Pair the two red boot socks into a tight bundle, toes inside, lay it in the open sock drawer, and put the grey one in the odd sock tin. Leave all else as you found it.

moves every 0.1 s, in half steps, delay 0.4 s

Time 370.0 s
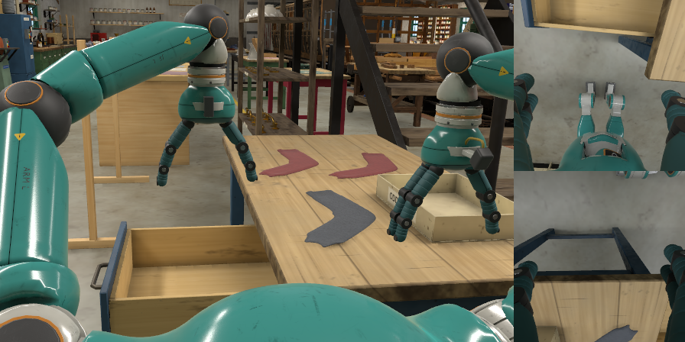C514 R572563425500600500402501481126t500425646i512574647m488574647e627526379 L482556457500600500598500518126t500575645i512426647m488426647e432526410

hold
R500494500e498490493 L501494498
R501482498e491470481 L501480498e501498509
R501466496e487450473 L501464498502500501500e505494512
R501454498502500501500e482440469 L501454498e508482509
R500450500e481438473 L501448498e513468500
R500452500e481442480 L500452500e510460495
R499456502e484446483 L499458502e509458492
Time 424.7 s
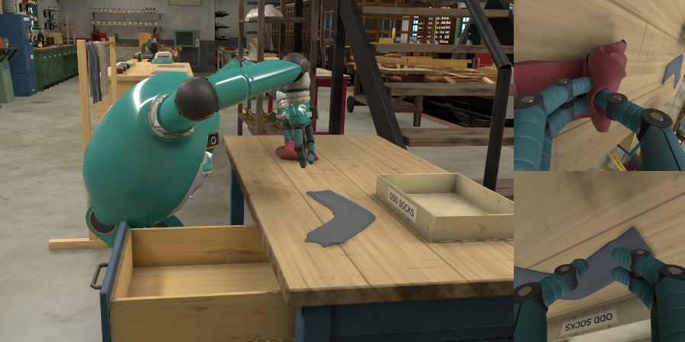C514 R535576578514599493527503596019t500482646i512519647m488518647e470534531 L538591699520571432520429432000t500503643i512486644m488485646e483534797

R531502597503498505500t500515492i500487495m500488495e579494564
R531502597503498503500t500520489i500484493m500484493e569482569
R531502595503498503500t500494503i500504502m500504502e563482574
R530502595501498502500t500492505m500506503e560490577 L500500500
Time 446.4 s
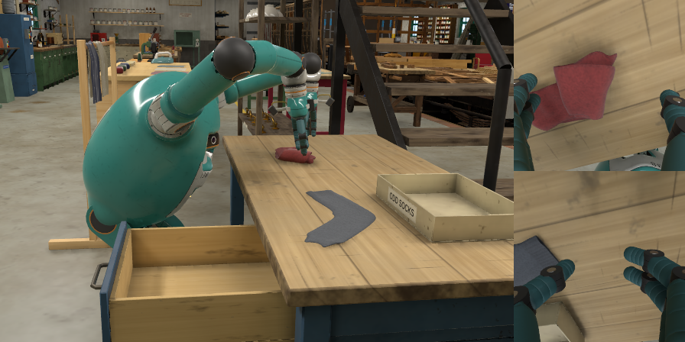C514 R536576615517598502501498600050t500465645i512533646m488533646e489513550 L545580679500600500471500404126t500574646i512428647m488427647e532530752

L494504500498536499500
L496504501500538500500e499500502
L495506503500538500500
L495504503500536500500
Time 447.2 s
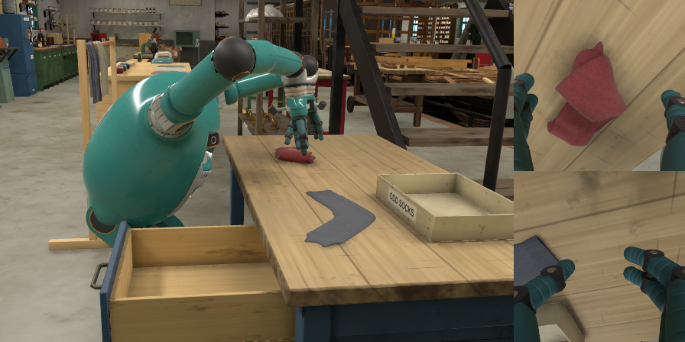C514 R536576615517598502501498600050t500465645i512533646m488533646e489513550 L542582680500600500423500436126t500575646i512426647m488426646e532533753

L496504501500538500500
L495504503500538500500
L495504503500536500500e499502502
L495504503500536500500
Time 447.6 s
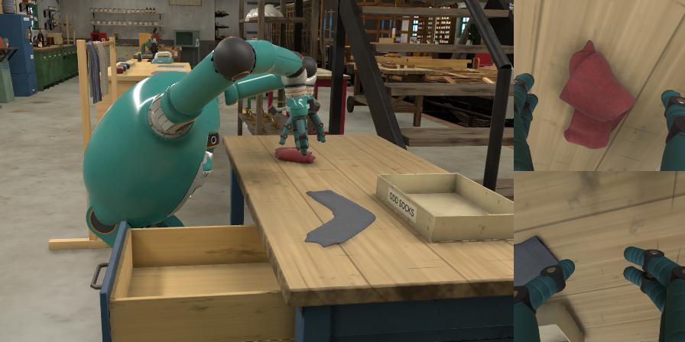C514 R536576615517598502501498600050t500465645i512533646m488533646e489513550 L541583680500600500409500459126t500575646i512426647m488426646e533535753

L496504501500536500500
L496506501500536500500
L496506501500538500500
L495504503500536500500
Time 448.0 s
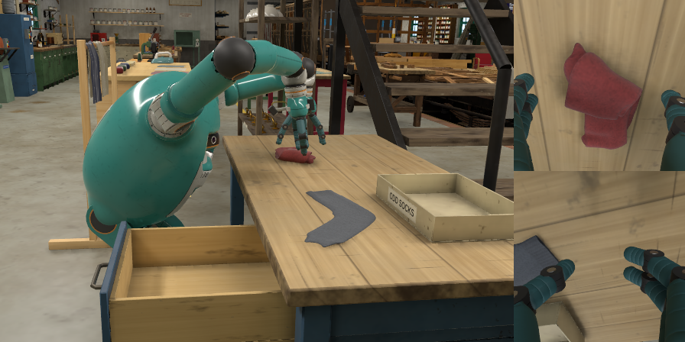C514 R536576615517598502501498600050t500465645i512533646m488533646e489513550 L540584681500600500401500483126t500575646i512426647m488426646e533537754

L495504503500532500500
L498504501500524500500e499500504
L498502499500516500500
hold
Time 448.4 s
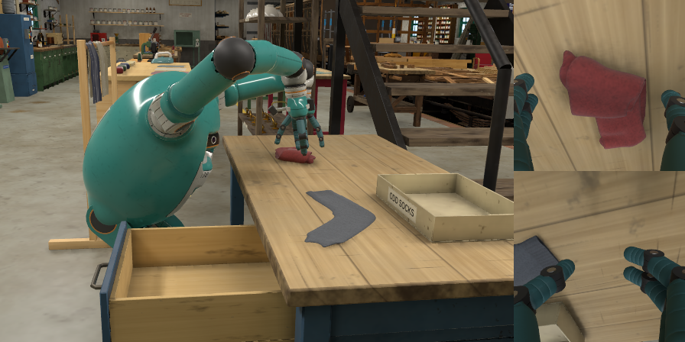C514 R536576615517598502501498600050t500465645i512533646m488533646e489513550 L539585681500600500401500515126t500575646i512426647m488426646e533538754

hold
hold
L497524495
L495546488
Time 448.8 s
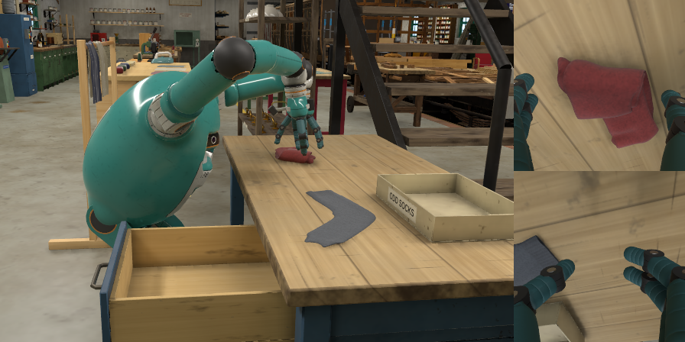C514 R536576615517598502501498600050t500465645i512533646m488533646e489513550 L539586681500600500405500531126t500575646i512426647m488426646e533539754

L497550489
L498542493
L498534499
L498524499
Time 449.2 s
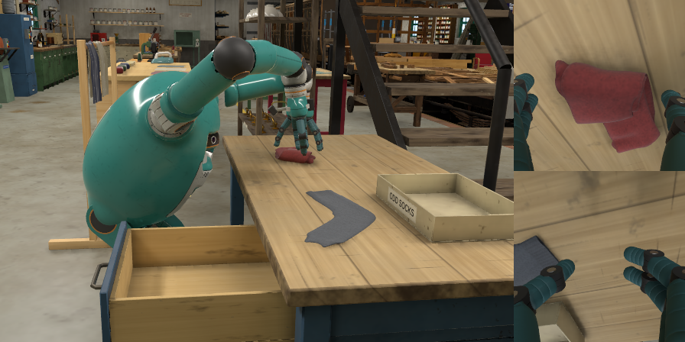C514 R536576615517598502501498600050t500465645i512533646m488533646e489513550 L538589680500600500405500531126t500575646i512426647m488426646e533540754

L500512500
hold
hold
hold
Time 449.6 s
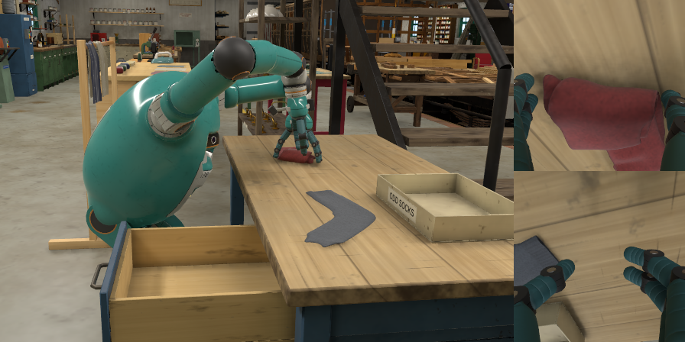C514 R536576615517598502501498600050t500465645i512533646m488533646e489513550 L538598679500600500405500531126t500575646i512426647m488426646e535545753

Lt500492500i500509500m500509500
L498500499t500488500i500512500m500512500
L496500501t500489500i500511500m500511500
Lt500491499i500510499m500511499
L498500501t500493500i500511500m500511500
L498500501t500494500i500511500m500512500
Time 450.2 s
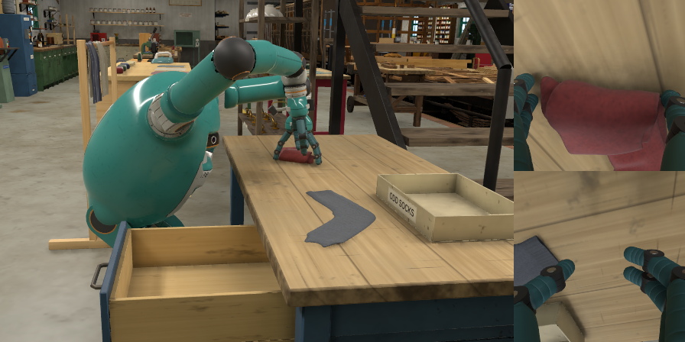C514 R536576615517598502501498600050t500465645i512533646m488533646e489513550 L538599679500600500405500531126t500573646i512428647m488428647e535546753

L498500501t500494500i500512500m500512500
L498500501t500493500i500511500m500511500
L498500501t500492500i500505500m500505500
L498500501t500491500i500504500m500504500
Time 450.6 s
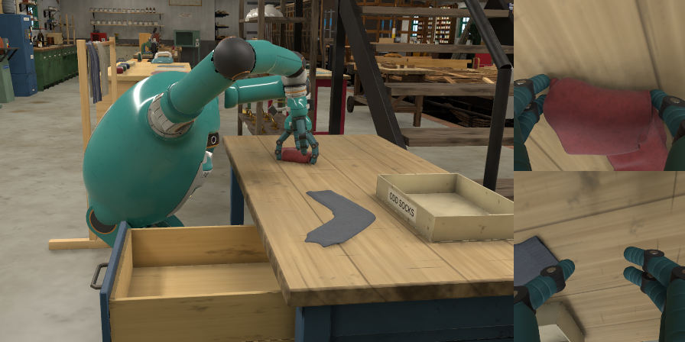C514 R536576615517598502501498600050t500465645i512533646m488533646e489513550 L537599679500600500405500531102t500561646i512442647m488442647e534546753

L498500501t500491500
L498500501i500509500m500509500
L498500501t500483498i500518498m500518498
L498500501t500476496i500524496m500524496
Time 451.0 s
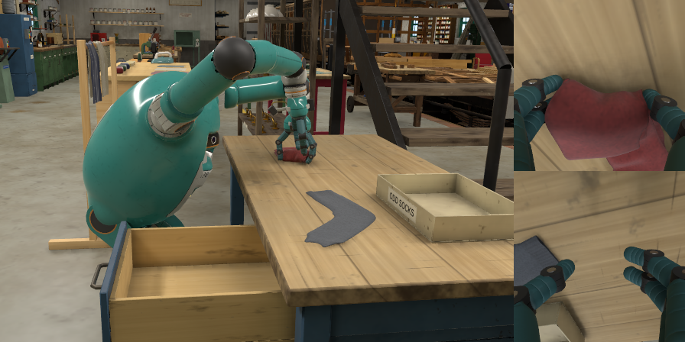C514 R536576615517598502501498600050t500465645i512533646m488533646e489513550 L537599679500600500405500531081t500553646i512455647m488455647e534546754

L496500499t500480497
L496500499t500490499i500512499m500512499
L498500501i500506501m500507501
L498500501t500501501
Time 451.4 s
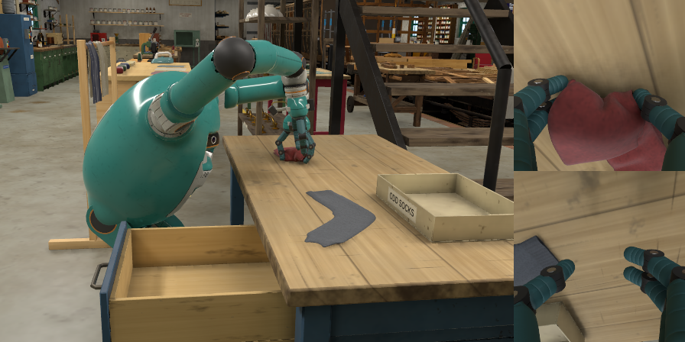C514 R536576615517598502501498600050t500465645i512533646m488533646e489513550 L536599680500600500405500531066t500544646i512460647m488461647e534546754

L498500501i500502501m500503501
L498500501t500505502i500490502m500489502
L498500501t500513502i500481502m500480502
L498500501t500518501i500476501m500475501
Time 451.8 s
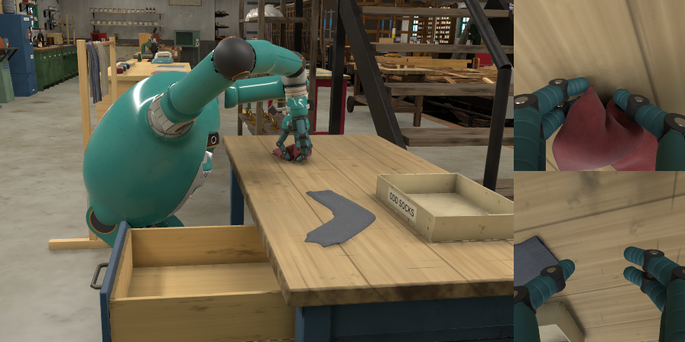C514 R536576615517598502501498600050t500465645i512533646m488533646e489513550 L535599680500600500405500531024t500523643i512482644m488482644e534546754

hold
hold
hold
hold
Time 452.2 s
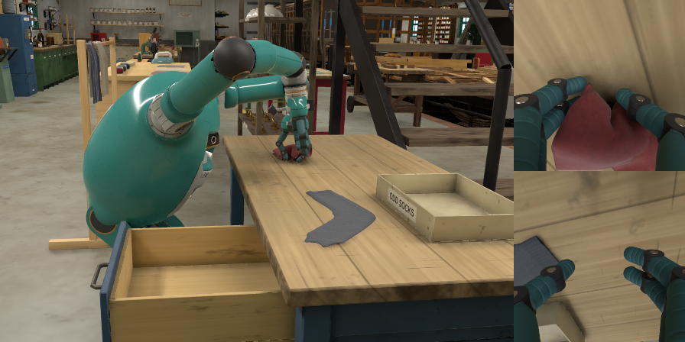C514 R536576615517598502501498600050t500465645i512533646m488533646e489513550 L535599680500600500405500531036t500528645i512476646m488476646e534546754

hold
hold
hold
Lt500508500i500493500m500493500
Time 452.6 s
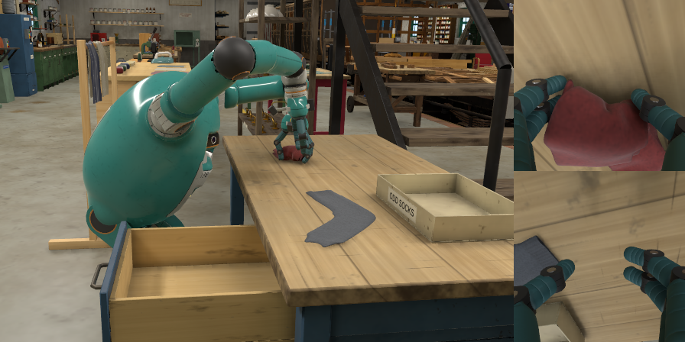C514 R536576615517598502501498600050t500465645i512533646m488533646e489513550 L535599680500600500405500531066t500542645i512459646m488458646e534546754

L502500499t500516500i500484500m500485500
Lt500523500i500477500m500478500
Lt500517500
L502500501
hold
L502498499
hold
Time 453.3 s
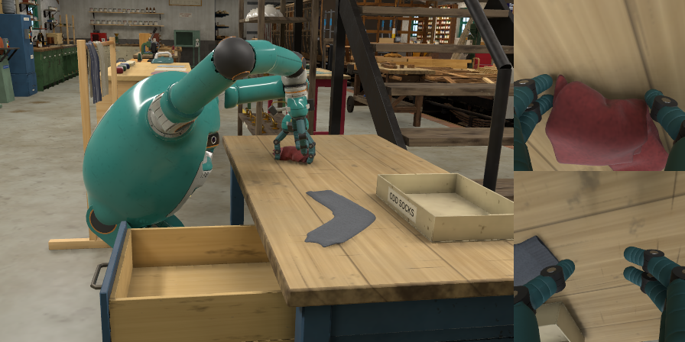C514 R536576615517598502501498600050t500465645i512533646m488533646e489513550 L535599680500600500405500531103t500561646i512440647m488441647e534546754

L502500499
hold
L502498501
L502490499
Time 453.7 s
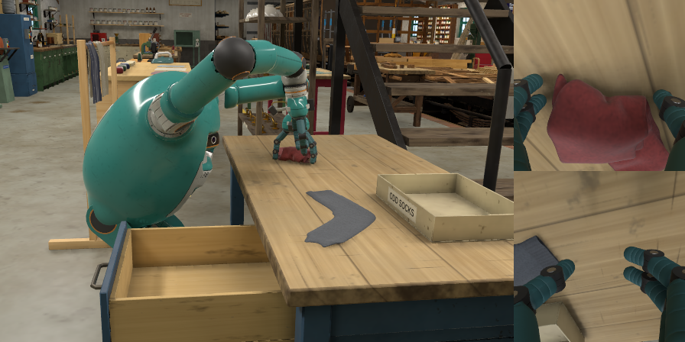C514 R536576615517598502501498600050t500465645i512533646m488533646e489513550 L535599680500600500405500531114t500566645i512435646m488435647e534546754

L502474499
L502458501
L502444501
L501442498
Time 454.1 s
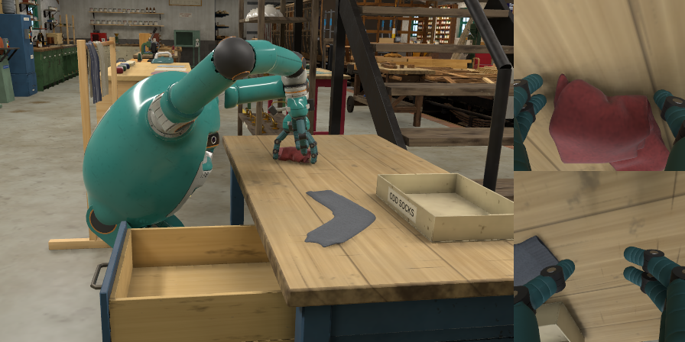C514 R536576615517598502501498600050t500465645i512533646m488533646e489513550 L536598680500600500405500531115t500567645i512435646m488435647e534546754

L501452498
L502466499
L502482501
hold
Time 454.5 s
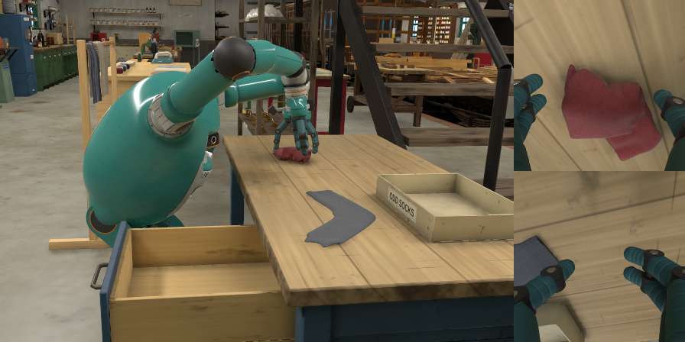C514 R536576615517598502501498600050t500465645i512533646m488533646e489513550 L536588680500600500405500531115t500567645i512435646m488435647e534542753

hold
hold
L502498507496488507500t500491500i500509500m500509500
L504494514493474515500t500487500i500512500m500512500
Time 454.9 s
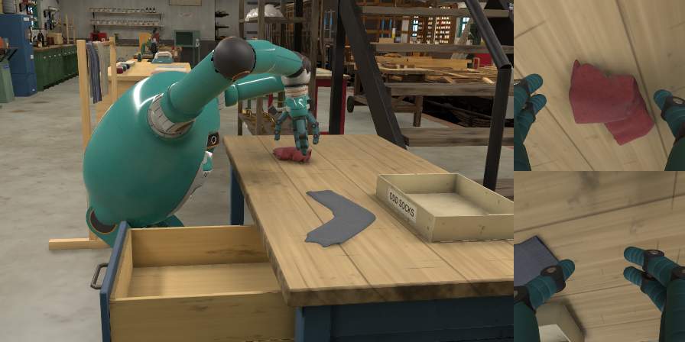C514 R536576615517598502501498600050t500465645i512533646m488533646e489513550 L536582680500600500405500531115t500567645i512435646m488435647e534538752

L505494516493468517500i500512500m500512500e487500528
L505494516491468516500t500493500i500512500m500512500e484498533
L505494516491468516500t500496500i500512500m500512500
L504494516490468518500t500496500i500512500m500512500
L504494516490468518500t500494500i500505500m500505500
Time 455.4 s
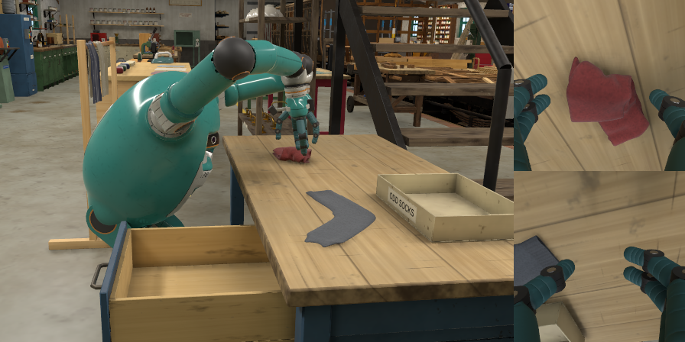C514 R536576615517598502501498600050t500465645i512533646m488533646e489513550 L537582681497600498403497525106t500562646i512439647m488440647e533539755

L505494516493468517500t500492500i500505500m500505500
L505494516493468517500t500491500i500504500m500504500
L505494516493468517500t500501500i500501500m500501500
L505494518491468516500t500495500i500507500m500507500
